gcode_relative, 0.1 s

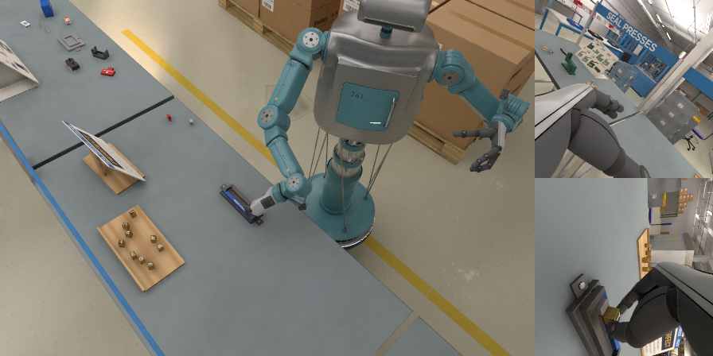R 554 -330 49, -38 -55 -75, 83 -56 0, 7, tips 16 30 124, 16 59 125, 7 45 65. L 417 281 384, 39 -89 -25, -90 -42 8, 96, tips 15 12 123, 21 -106 124, 4 -106 125. Base. Camera 1325 -123 1251, -60 -12 -79, -24 97 3

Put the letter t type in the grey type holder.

T1 G91 G1 X1.1 Y0.6 Z-1.6 A0.0 B0.0 C0.0 S0.0
